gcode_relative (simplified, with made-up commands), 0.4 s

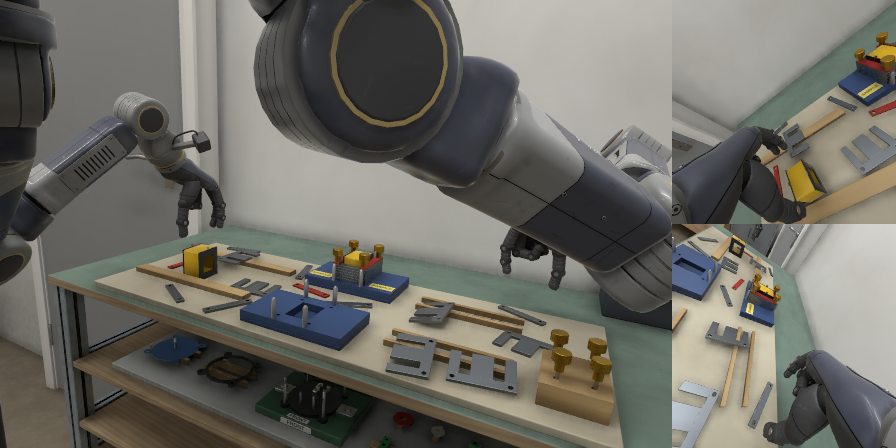R 609 -302 92, 0 0 -100, 44 90 0, 46, tips 15 5 124, 15 89 125, 6 44 74, -10 40 66, -21 39 60. L 451 287 116, 0 -1 -100, -100 -5 0, 76, tips 15 -1 124, 24 -92 125, 6 -93 125, -10 -40 66, -21 -39 60. Base. Camera -166 -335 329, 86 45 -23, 47 -88 4

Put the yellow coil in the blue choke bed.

T1 G91 G1 X0.0 Y0.0 Z0.0 A0.0 B0.0 C0.0 S46.1
T2 G91 G1 X1.0 Y-2.2 Z-9.8 A0.0 B0.0 C0.0 S76.0
